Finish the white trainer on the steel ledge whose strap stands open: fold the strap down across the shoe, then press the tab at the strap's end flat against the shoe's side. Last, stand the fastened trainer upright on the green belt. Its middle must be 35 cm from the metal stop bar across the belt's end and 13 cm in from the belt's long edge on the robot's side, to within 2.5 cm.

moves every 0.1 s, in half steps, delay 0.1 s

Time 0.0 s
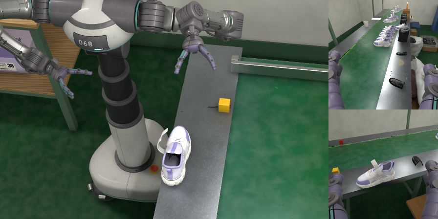C553 R405818510586517452451497413083t500450596i508549597m492549597e334768544 L493776484504517402401510498083t500550596i508451597m492451597e521807552

hold
L497510497504500499500
L489526493511500497500
L480542488519502497500
L475556485526502497500
L472566482530502496500
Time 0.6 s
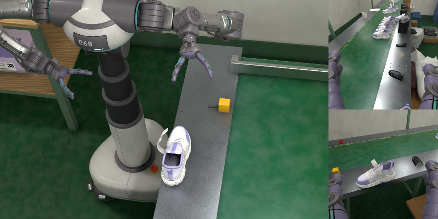C553 R405818510586517452451497413083t500450596i508549597m492549597e334768544 L490785481504530405401512500083t500550596i508451597m492451597e521806551

L466574480531502494500
L462580481533502492500
L459584485535500493500
L456586488533500494500
L454588494533502494500
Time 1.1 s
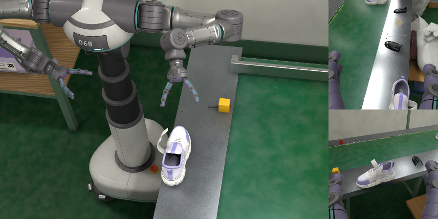C553 R405818510586517452451497413083t500450596i508549597m492549597e334768544 L480805477505556417402517505083t500550596i508451597m492451597e520801545

L454590502533502494500
L454590508530502496500
L456588511530502496500
L457582513531502494500
L461572514528502495500
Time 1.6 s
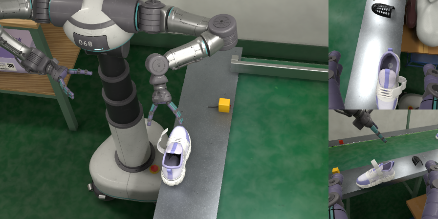C553 R405818510586517452451497413083t500450596i508549597m492549597e334768544 L468831479508577437403520513083t500550596i508451597m492451597e515794532

L467562514524502496500
L476550512519500497500
L483538510515500498500
L488524507
hold
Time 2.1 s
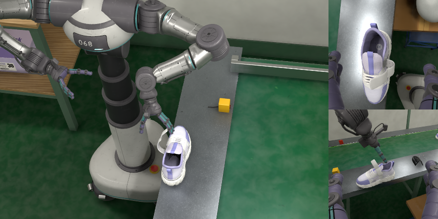C553 R405818510586517452451497413083t500450596i508549597m492549597e334768544 L460846482510588453404520517083t500550596i508451597m492451597e506793520

L500500500502500501500
hold
hold
L498500501
L483504508e487504486
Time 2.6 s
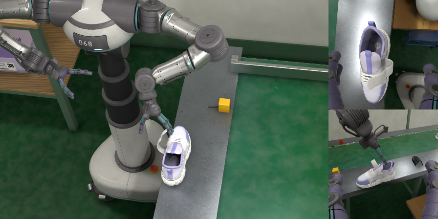C553 R405818510586517452451497413083t500450596i508549597m492549597e334768544 L460846482510588454404520517083t500550596i508451597m492451597e506793520

L467510516502500499500e472504472
L453516522504498499500
L445522527504498499500
L448536525504498499500
L458548518504498499500
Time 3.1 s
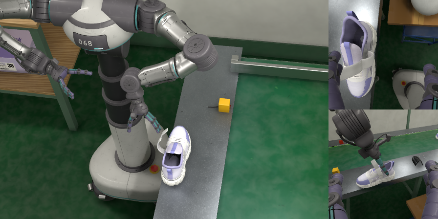C553 R405818510586516452451497413083t500450596i508549597m492549597e334768543 L449850487511589456404520517083t500550596i508451597m492451597e498793512

L470558511
L484560506
L502546501498500499500
L519530497496502501500
L535514495493502502500
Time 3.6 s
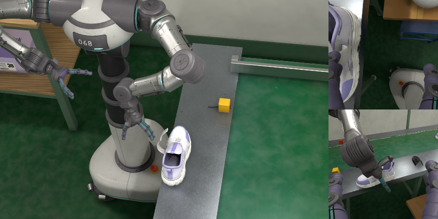C553 R405818510586517452451497413083t500450596i508549597m492549597e334768543 L445865489512589457404521516083t500550596i508451597m492451597e488800506

L543502495489502501500
L545500494485502502500
L545502494485504502500
L539506492487504503500e541514534
L533512492489502503500
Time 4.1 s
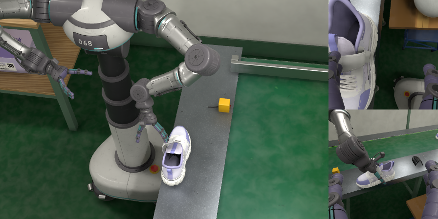C553 R405818510586517452451497413083t500450596i508549597m492549597e334768544 L457866487508583445404521517083t500550596i508451597m492451597e501802514

L524514494
L516514494496500499500
L510512492
L512508495500500500500
L515502498
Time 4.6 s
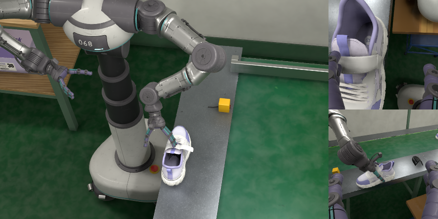C553 R405818510586516452451497413083t500450596i508549597m492549597e334768544 L461870485508581442404521516083t500550596i508451597m492450596e504804517

L517496498
L521494497
L526498497
L526506495
L525514492
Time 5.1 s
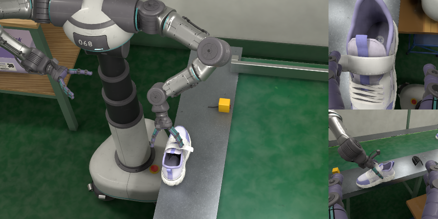C553 R405818510586517452451497413083t500450596i508549597m492549597e334768544 L467869484508582443404521516083t500550596i508451597m492450597e508803521

L519522491
L513526491
L508526494
L507524496
hold
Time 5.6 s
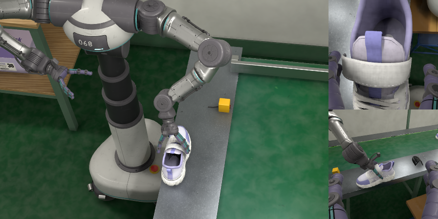C553 R405818510586517452451497413083t500450596i508549597m492549597e334768544 L471876482508582443404521516083t500550596i508451597m492450597e508805522

L500504500
hold
hold
L500498500t500498500i500502500m500502500
Lt500495500i500505500m500505500
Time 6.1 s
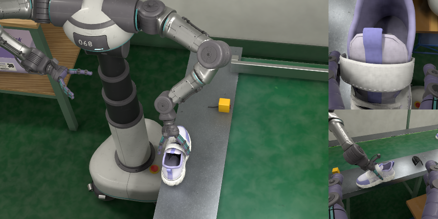C553 R405818510586517452451497413083t500450596i508549597m492549597e334768544 L472877482508582443404521516083t500550596i508451597m492451597e508806521

Lt500495500i500505500m500505500
Lt500495500i500505500m500505500
Lt500496500i500505500m500505500
Lt500496500i500505500m500505500
Li500505500m500505500
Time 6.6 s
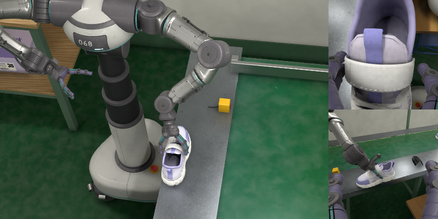C553 R405818510586517452451497413083t500450596i508549597m492549597e334768544 L472877482508582443404521516073t500543596i508458597m492458597e508806521

Lt500497500i500505500m500505500
Li500499500m500505500
Lt500497500m500505500
Lt500496501i500505501
Lt500482501i500517501m500515501
Lt500469496i500527498m500525498
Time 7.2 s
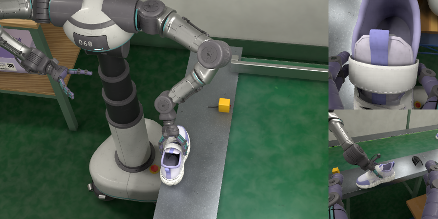C553 R405818510586517452451497413083t500450596i508549597m492549597e334768544 L472877482508582443404521516065t500539597i508462597m492463597e508806521

Lt500465494i500528497m500528497
Lt500465492i500528496m500529496
hold
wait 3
L504486499
L508470500500496500500
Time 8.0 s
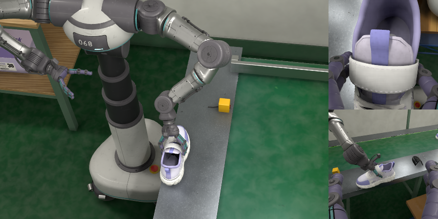C553 R405818510586517452451497413083t500450596i508549597m492549597e334768544 L472876482508582443403520516062t500537596i508464597m492464597e508805522

L515458498500492500500
L526452497501488498500
L544460497500486500500
L563472496500484500500
L581482493500482500500
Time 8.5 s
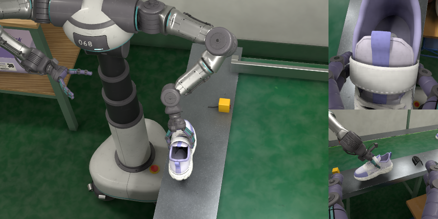C553 R405818510586516452451497413083t500450596i508549597m492549597e334768544 L480866481513582444402520507062t500537596i508464597m492464597e514802529

L593490492500480500500
L600494492500480500500
L602496492498480499500
L602498492499480498500
L602502492501480498500
